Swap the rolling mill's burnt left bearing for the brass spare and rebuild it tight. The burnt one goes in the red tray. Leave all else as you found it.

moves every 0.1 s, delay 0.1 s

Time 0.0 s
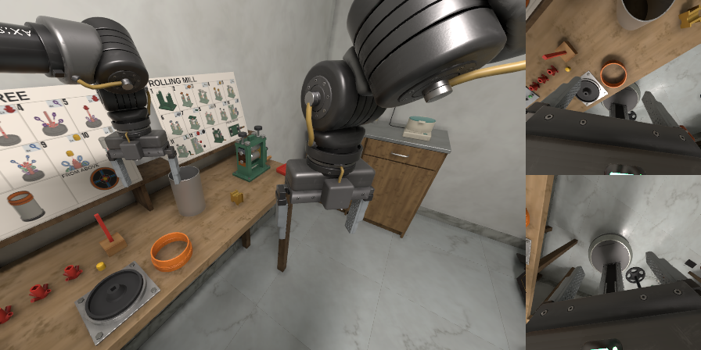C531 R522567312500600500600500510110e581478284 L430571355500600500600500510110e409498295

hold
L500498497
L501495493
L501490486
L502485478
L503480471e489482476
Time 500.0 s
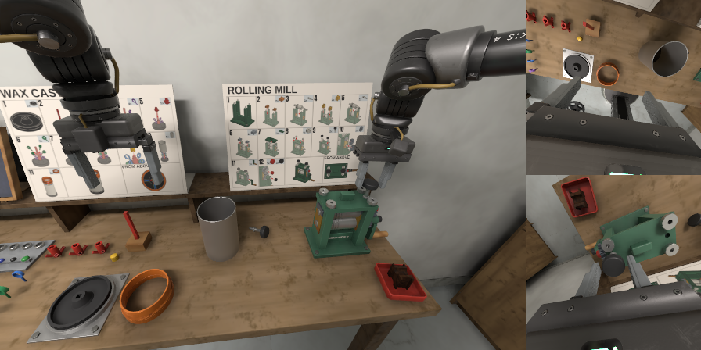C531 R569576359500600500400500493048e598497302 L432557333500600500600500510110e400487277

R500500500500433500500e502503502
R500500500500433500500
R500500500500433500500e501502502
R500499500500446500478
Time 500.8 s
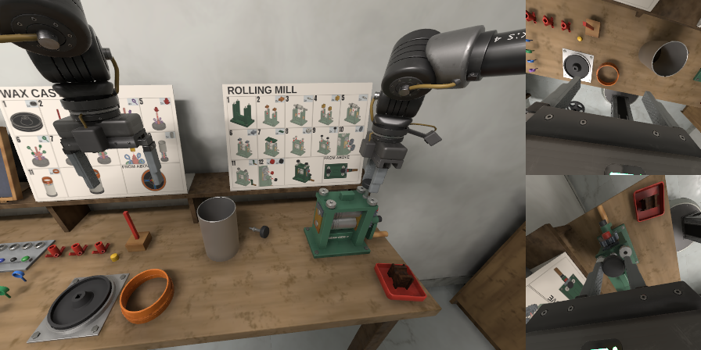C531 R569576359500600500488500401036e598497302 L432557333500600500600500510110e400487277

hold
R500500500500513500500
R500500500500537500500
R500500500500557500500
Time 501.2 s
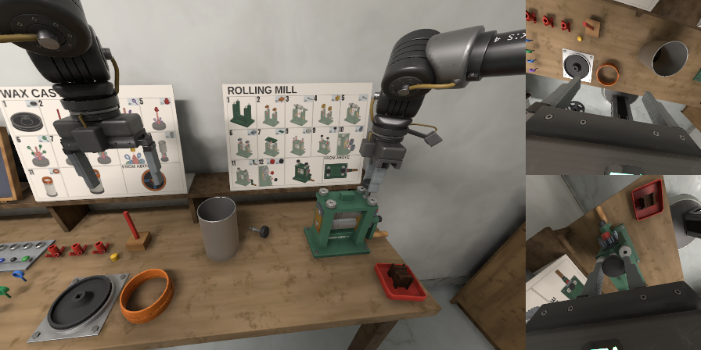C531 R569576359500600500477500403035e598497302 L432557333500600500600500510110e400487277

R500500500500566500500
R500500501500567500500e502504503
R500500501500567500500
R500500501500567500500e500499499
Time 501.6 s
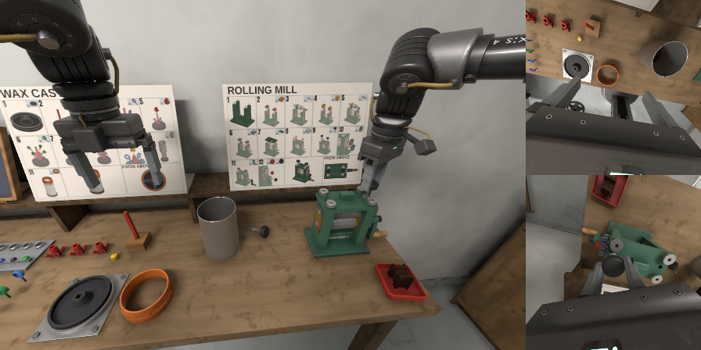C531 R569576359500600500411500454035e600500305 L432557333500600500600500510110e400487277

R500500501501567500500e500499499
R500500501501567500500e499497498
R501500501500567500500e500500499
R501500501500567500500e500501501
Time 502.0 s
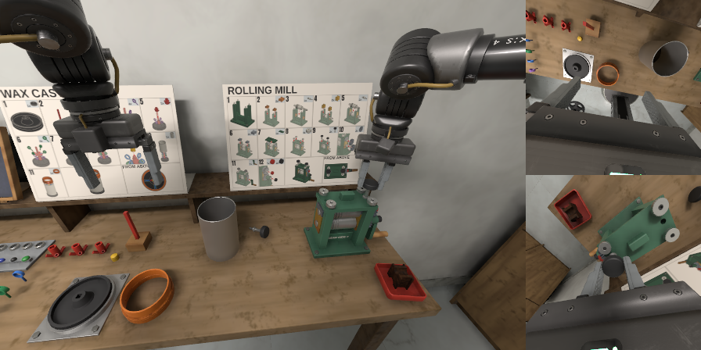C531 R569576359500600500409500541035e601500304 L432557333500600500600500510110e400487277

R501500501500567500500e500500500
R501500501500567500500e500500500
R501500501500567500500e499498499
R501500501500568499500
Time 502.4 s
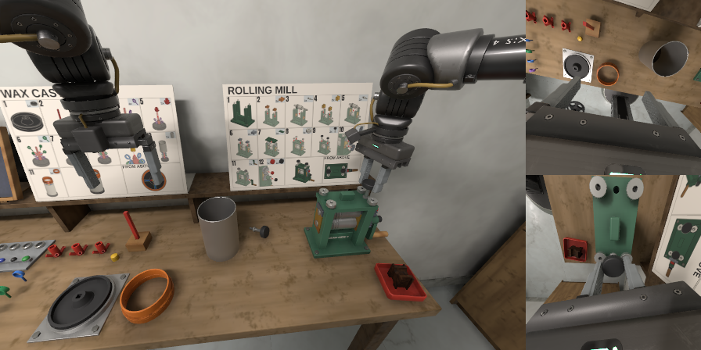C531 R569576359500600500475500597035e601500304 L432557333500600500600500510110e401487277

R501500500500567499500e499499499
R501500500500567500500e500500500
R501500500500567500500e498497498
R501500500500567500500
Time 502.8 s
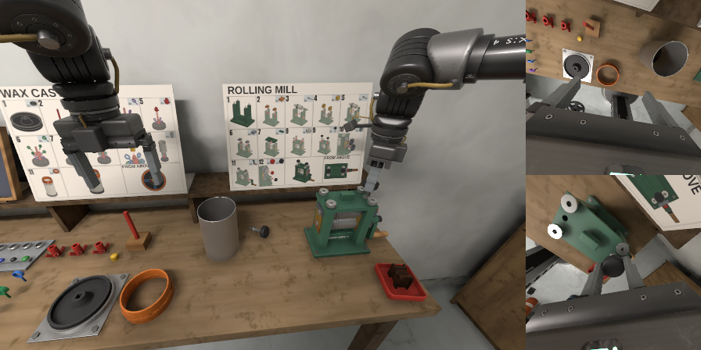C531 R569576359500600500561500580035e601500304 L432557333500600500600500510110e401487277

R501500500500567500500e499499499
R501500500500567500500e500499500
R501500500500567500500
R501500500500553500500
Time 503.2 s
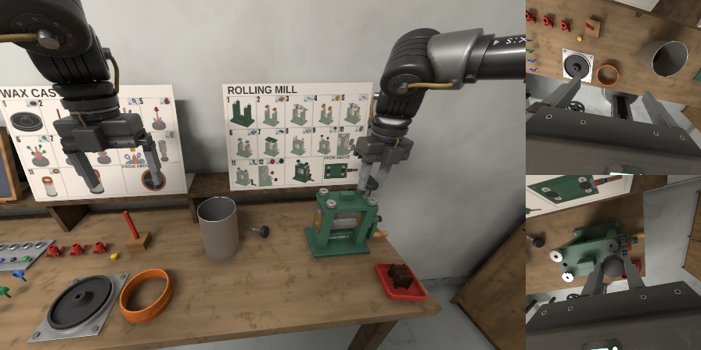C531 R569576359500600500600500491035e601501305 L432557333500600500600500510110e400487277

R501500500500530500500
hold
hold
hold
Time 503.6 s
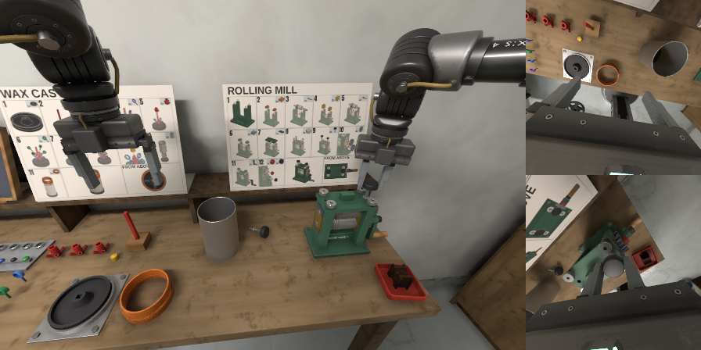C531 R569576359500600500594500465035e602502306 L432557333500600500600500510110e400487277

R500500500500500500513
hold
hold
hold
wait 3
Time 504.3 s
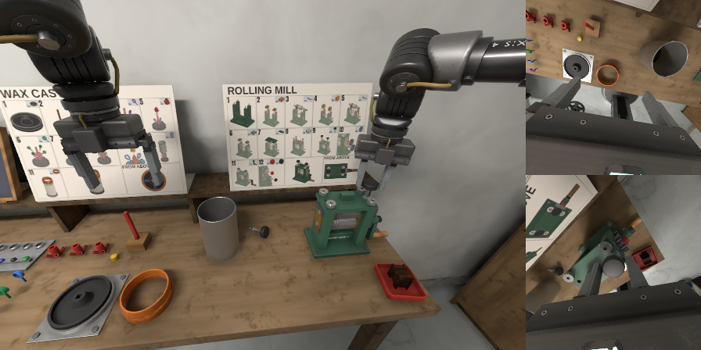C531 R569576359500600500594500465048e602502306 L432557333500600500600500510110e400487277

hold
R500500500500496500500
R500500500500475500500e496494496
R500499500500452500500
R500499499500437499500
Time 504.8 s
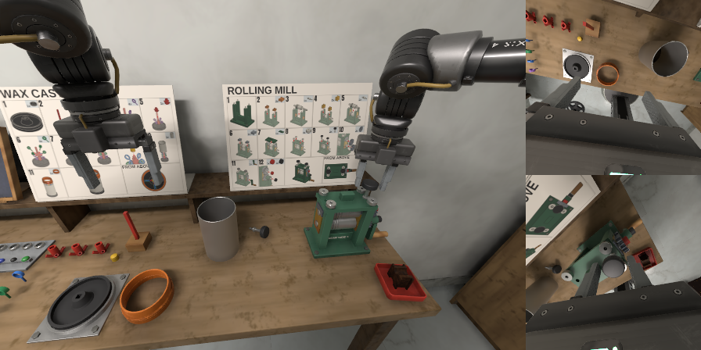C531 R569576359500600500597500476048e601502305 L432557333500600500600500510110e400487277

R500500499500433499500e494490494
R500500499500433500500
R500500500500434500500
R500500500500434500500e498497498
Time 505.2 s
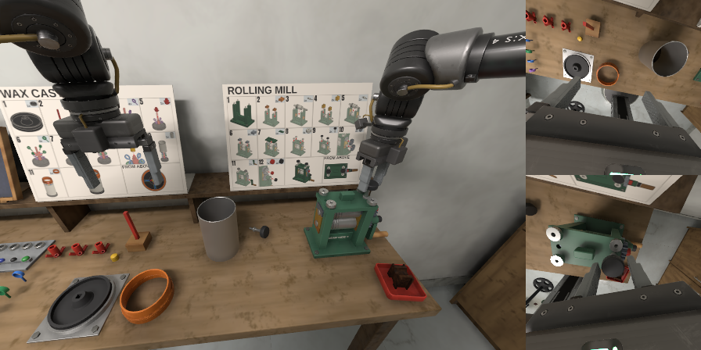C531 R569576359500600500581500559048e599498303 L432557333500600500600500510110e400487277

R500499500500433500500e500501500
R500500500500433500500
R500500500500433500500e501501501
R500500500500432500500
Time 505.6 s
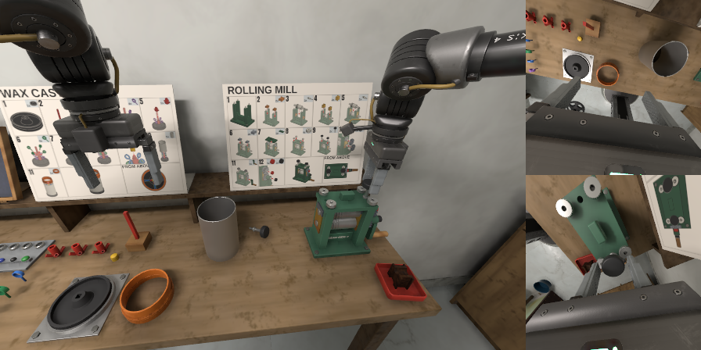C531 R569576359500600500506500600048e599497302 L432557333500600500600500510110e400487277

R500500500500433500500e501501501
R500500500500433500500
R500500500500433500500e501502501
R500499500500433499500
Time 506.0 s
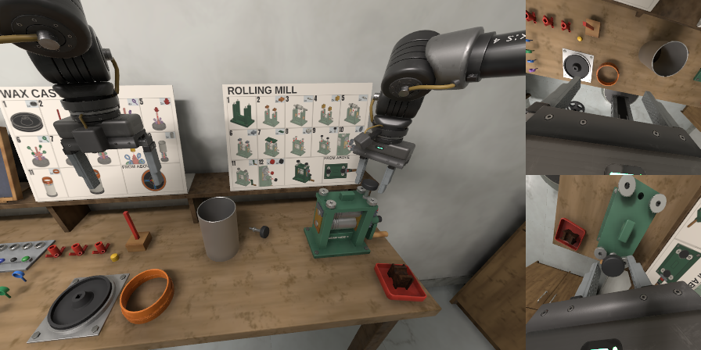C531 R569576359500600500425500566048e598497302 L432557333500600500600500510110e400487277

R500500500500433500500e502503501
R500499500500433500500
R500500499500434500500e503502501
R500499500500433500500
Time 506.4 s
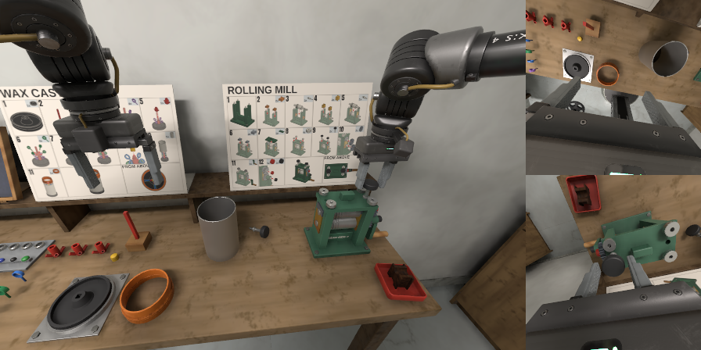C531 R569576359500600500402500482048e598497303 L432557333500600500600500510110e401487277

R500500500500433500500e502502501
R500500500500433500500
R500500500500433500500e502502501
R500500500500434500500
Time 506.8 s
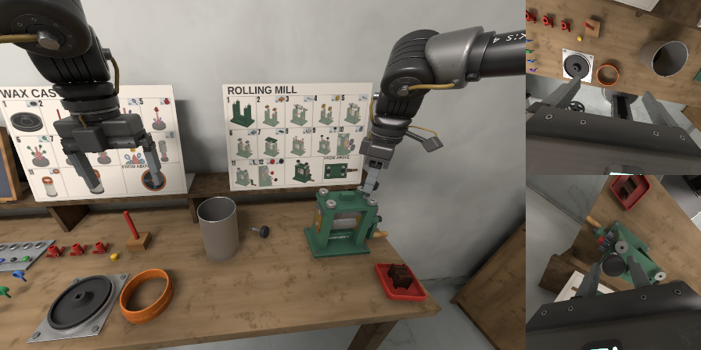C531 R569576359500600500453500412048e598497302 L432557333500600500600500510110e400487277

R500500500500433500500e501502501
R500500500500434500500
R500500499500438500478
R500499499500458500500
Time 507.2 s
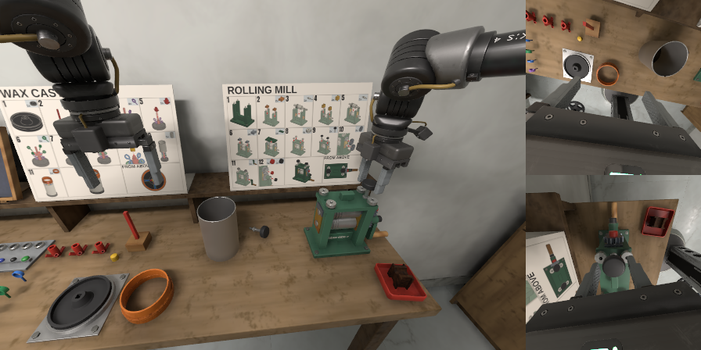C531 R569576359500600500540501408048e598497302 L432557333500600500600500510110e400487277

hold
hold
hold
hold
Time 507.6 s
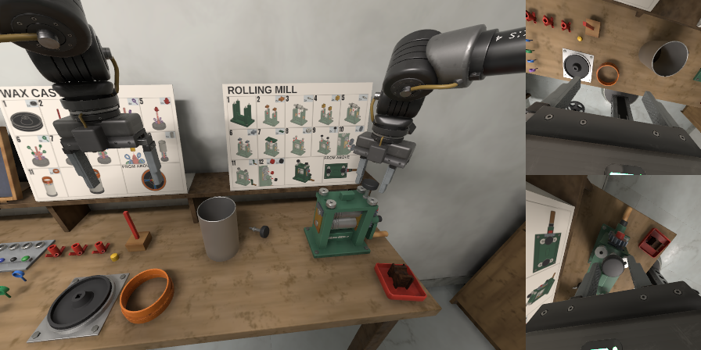C531 R569576359500600500570500429047e598496301 L432557333500600500600500510110e401487277

hold
hold
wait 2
R500500500500525500500
R500500500500550500500
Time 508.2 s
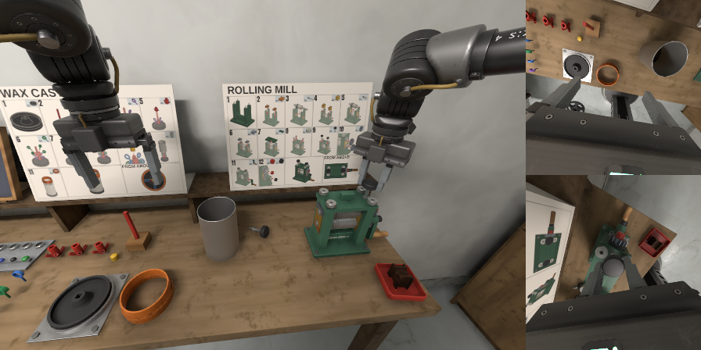C531 R569576359500600500570500429036e598496301 L432557333500600500600500510110e400487277

R500500500500565500500
R500500500500566500500
R500500500500567500500
R500500500500566500500e502504503
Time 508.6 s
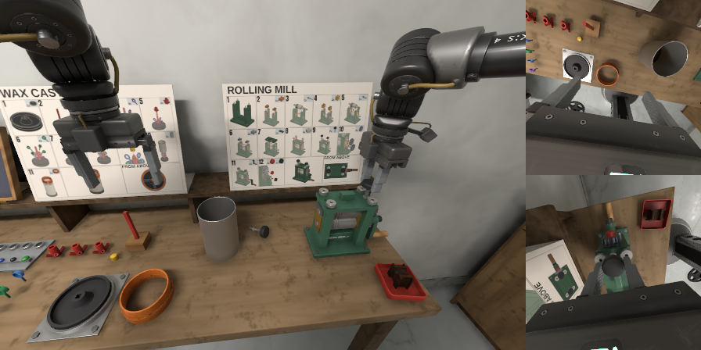C531 R569576359500600500502500400036e600499304 L432557333500600500600500510110e400487277

R500500500500567500500e500500501
R500500500500567500500e499498499
R500500501500567500500e500500500
R500500501500567500500e500501500
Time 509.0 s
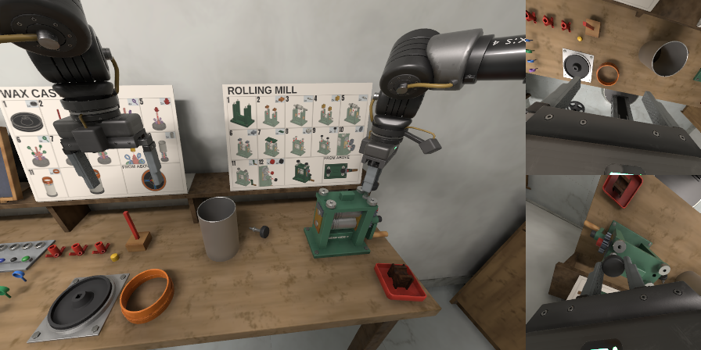C531 R569576359500600500424500435036e601500304 L432557333500600500600500510110e400487277

R500500501500567500500e500500500
R501500501500567500500e501500499
R501500501501568500500e500499499
R501500501501567500500
